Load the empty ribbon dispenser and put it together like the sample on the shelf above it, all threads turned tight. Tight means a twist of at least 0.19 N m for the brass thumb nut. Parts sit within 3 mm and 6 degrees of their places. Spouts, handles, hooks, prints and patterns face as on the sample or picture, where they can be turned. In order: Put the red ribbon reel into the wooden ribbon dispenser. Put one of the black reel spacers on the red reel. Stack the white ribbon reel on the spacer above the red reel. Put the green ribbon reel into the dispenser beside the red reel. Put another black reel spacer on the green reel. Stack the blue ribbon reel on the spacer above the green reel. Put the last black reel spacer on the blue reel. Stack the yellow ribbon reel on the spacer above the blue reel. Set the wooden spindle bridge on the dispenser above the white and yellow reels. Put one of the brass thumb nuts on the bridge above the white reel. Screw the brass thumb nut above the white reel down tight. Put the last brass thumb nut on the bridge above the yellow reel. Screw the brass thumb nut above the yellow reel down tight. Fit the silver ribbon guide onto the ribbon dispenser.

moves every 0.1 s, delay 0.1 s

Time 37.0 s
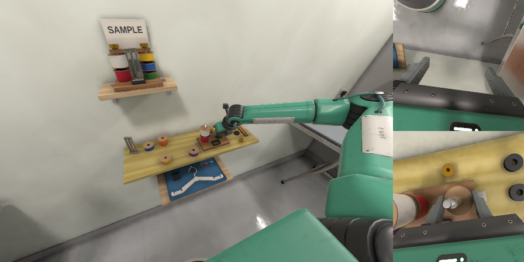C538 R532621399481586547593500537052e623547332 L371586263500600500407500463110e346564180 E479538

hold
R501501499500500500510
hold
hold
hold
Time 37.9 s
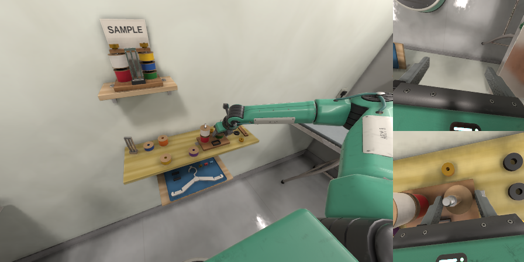C538 R533620398481586547593500537062e624547331 L371586263500600500407500463110e346564180 E479538

R518478487498487499500
R522484494498484499500
R524490501499483499500
R523495508499483500500
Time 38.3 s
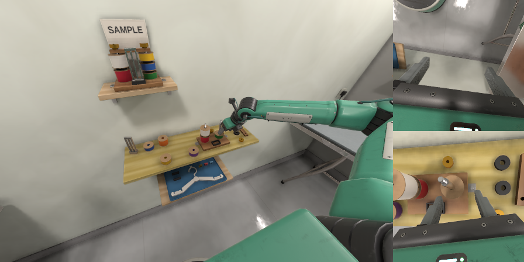C538 R541611394474588540584500554062e634549321 L371586263500600500407500463110e346564180 E479538

R523498512499483500500
R522501514500483500500e505502494
R521504515501483500500
R519506517501483501500
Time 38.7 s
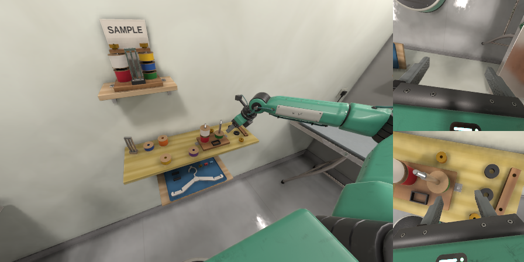C538 R551611399465588532568500574062e637551317 L371586263500600500407500463110e346564180 E479538

R518508517501483501500
R516509516501483501500
R513510513502485502500
R509509510502489502500
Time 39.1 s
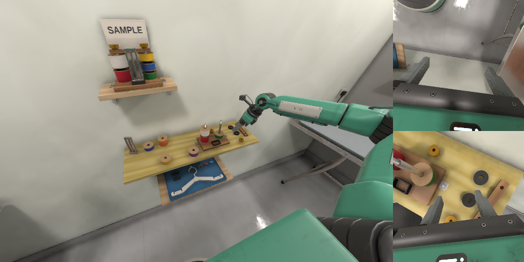C538 R558615406457587522547501588062e636553319 L371587263500600500407500463110e346564180 E479538

R505507506501492501500
R502503502
hold
hold
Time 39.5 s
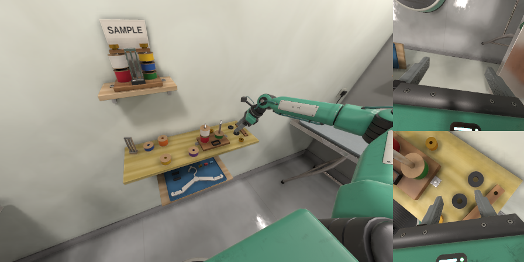C538 R560618409453586519539501592062e635554320 L371587263500600500407500463110e346564180 E479538

hold
hold
R501508498500500500484
R501517497
R500519497
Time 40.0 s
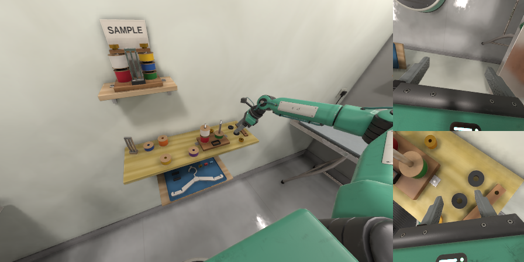C538 R560622409453586519539501592062e635555320 L371587263500600500407500463110e346564180 E479538

R500515499
R500507499
hold
R500499499
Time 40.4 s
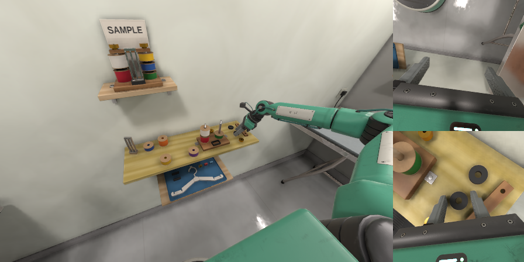C538 R560626408453586519539501592046e634556321 L371587263500600500407500463110e346564180 E479538

hold
hold
hold
R500498499501500500487
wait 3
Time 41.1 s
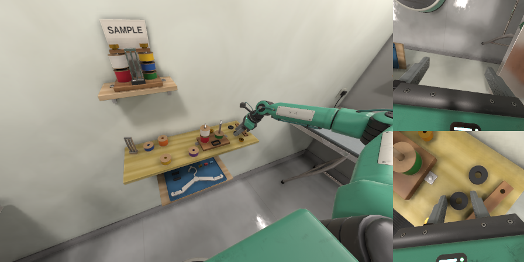C538 R560626408453586520539500592046e635556321 L371587263500600500407500463110e346564180 E479538

hold
hold
R500493499
R499482498
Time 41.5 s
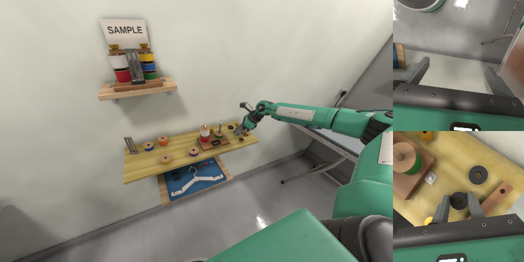C538 R560626408453586520539500592035e635556321 L371587263500600500407500463110e346564180 E479538

R496472496499503499500e500491499
R492468493498509498500e502488496
R488467491499514498500e502489496
R486470489499517499500
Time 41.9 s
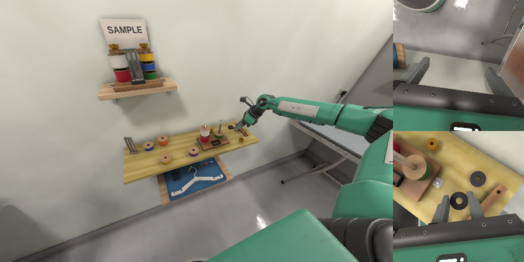C538 R558616407456587521544500590035e635553319 L371586263500600500407500463110e346564180 E479538

R485472488499517499500
R483474488499517499500
R481476488500517499500
R479477488500517500500
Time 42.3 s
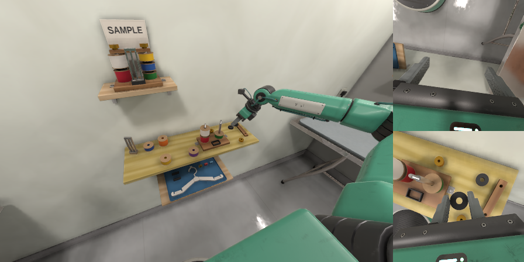C538 R550603402465588532568500574035e636548318 L371586263500600500407500463110e346564180 E479538

R478478488500517500500
R477480489500517500500
R476483492501517501500e485482513
R476487496501516501500e482481515
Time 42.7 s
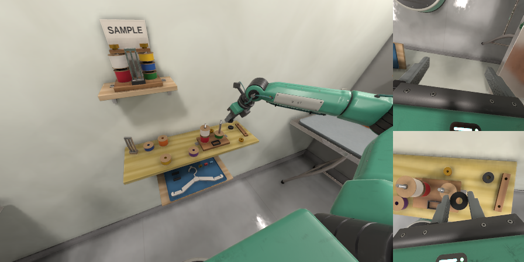C538 R541594398474588540584500554035e631542323 L371587263500600500407500463110e346564180 E479538

R480492501501513501500e482486515
R486498505501510501500e484490513
R492500505501506501500
hold
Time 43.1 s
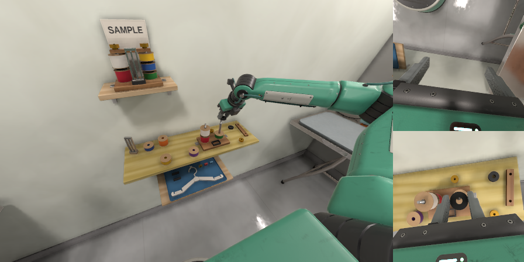C538 R533592398480587546592500539035e626538327 L371587263500600500407500463110e346564180 E479538

R500499500
hold
hold
R501507499500501500500
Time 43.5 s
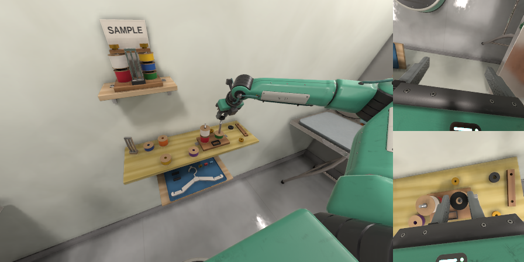C538 R532592399481586546593500537035e624537328 L371587263500600500407500463110e346564180 E479538

R501514499
R501519499
R500521499
R500527498
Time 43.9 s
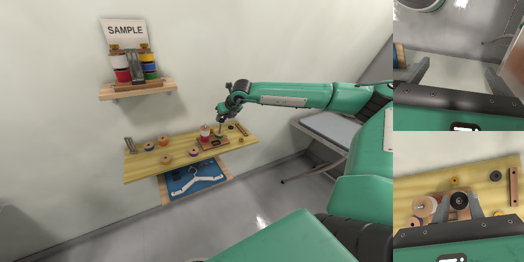C538 R532597399481587547593500537035e624539329 L371587263500600500407500463110e346564180 E479538

R501531499
R501532499e497508505
R501529499e496505505
R500521499
